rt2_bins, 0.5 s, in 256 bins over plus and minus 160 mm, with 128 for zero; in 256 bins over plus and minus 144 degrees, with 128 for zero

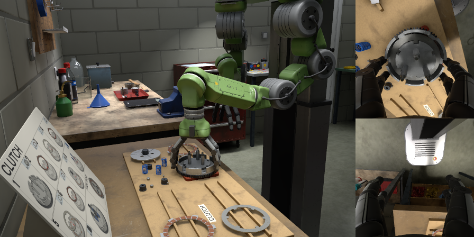R 149 -121 56, 0 0 -100, 0 100 0, 126, tips 18 -74 147, 18 74 147, -18 74 147, -18 -74 147. L 448 195 47, 0 0 -100, -82 58 0, 120, tips 19 68 147, 18 -67 147, -18 -66 147, -18 66 147. Base. Camera 819 993 430, -36 -90 -26, -92 38 -4

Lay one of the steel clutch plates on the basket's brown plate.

0 128 128 128 128 128 128 0 128 128 128 128 128 128 128 128 128 128 128 128 126 120 147 128 128 131 0 127 134 128 128 122 128 128 122 128 128 134 128 128 128 128
